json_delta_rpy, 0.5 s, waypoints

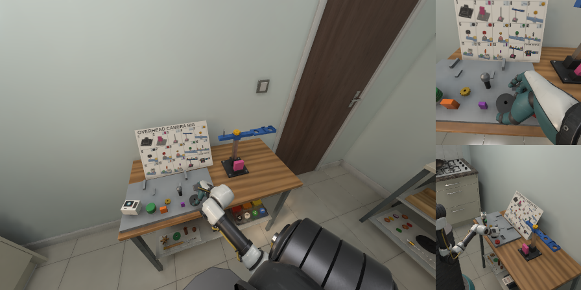R 454 -260 69, 36 44 -82, 79 -62 1, 47, tips 15 4 124, 15 89 126, 6 44 74, -10 40 66, -21 39 60. Base. Head -41 36. Camera 71 -61 710, 59 -53 -61, -66 -75 2

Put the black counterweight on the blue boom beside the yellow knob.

{"arm": {"position": {"x": -0.5, "y": 1.1, "z": -30.2}, "rotation": {"roll": 0.1, "pitch": 0.0, "yaw": 0.5}, "thumb": {"thumb_x": 0.3, "thumb_y": 0.3, "thumb_z": -0.1}, "index": {"index_x": 0.2, "index_y": -0.4, "index_z": -0.1}, "middle": {"middle_x": 0.0, "middle_y": 0.0, "middle_z": -0.7}, "ring": {"ring_x": 0.0, "ring_y": 0.1, "ring_z": 0.1}, "little": {"little_x": 0.6, "little_y": 0.0, "little_z": -0.7}}, "head": {"pan": 0.1, "tilt": 0.0}}
